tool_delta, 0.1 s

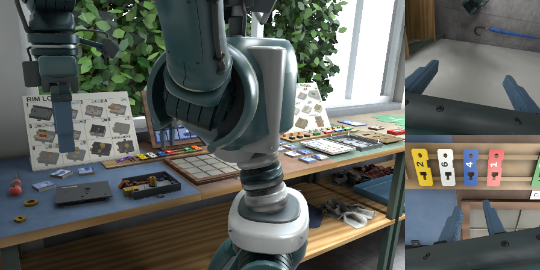R -137 376 1315, 0 100 0, 71 0 70, 34. L -217 133 507, 1 100 0, 43 0 -90, 110. Base. Camera 452, 0 25 97, 100 -2 0

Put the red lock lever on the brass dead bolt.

R524537505500500519500 L500500500
